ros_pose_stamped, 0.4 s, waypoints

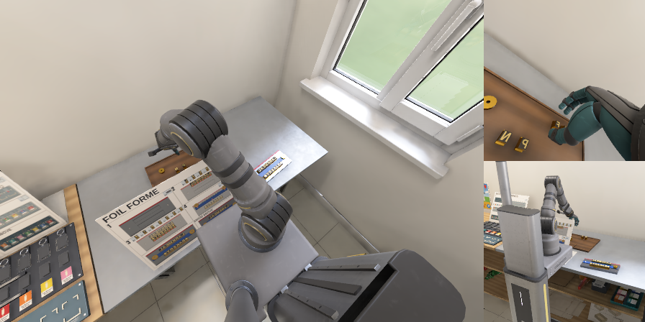R 557 99 124, -1 -1 -100, 96 -28 0, 37, tips 12 15 104, 20 65 106, 5 64 105. Base. Head -34 58. Camera -3 120 766, 44 -30 -84, -57 -82 0
pose: {position: {x: 0.5571, y: 0.0990, z: 0.1241}, orientation: {x: 0.800, y: 0.601, z: -0.006, w: 0.002}}
gripper: {position: 0.0371}
thumb: {thumb_x: 0.0123, thumb_y: 0.0148, thumb_z: 0.1041}
index: {index_x: 0.0203, index_y: 0.0646, index_z: 0.1056}
middle: {middle_x: 0.0053, middle_y: 0.0645, middle_z: 0.1051}
base: {forward: 0.0000, left: 0.0000, turn_left: 0.000}
head: {pan: -0.602, tilt: 1.005}

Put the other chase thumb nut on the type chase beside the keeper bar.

pose: {position: {x: 0.5649, y: 0.1934, z: 0.0741}, orientation: {x: 0.514, y: 0.858, z: -0.004, w: -0.002}}
thumb: {thumb_x: 0.0126, thumb_y: 0.0151, thumb_z: 0.1041}
index: {index_x: 0.0204, index_y: 0.0642, index_z: 0.1047}
middle: {middle_x: 0.0052, middle_y: 0.0654, middle_z: 0.1051}
base: {forward: 0.0000, left: -0.0001, turn_left: 0.000}
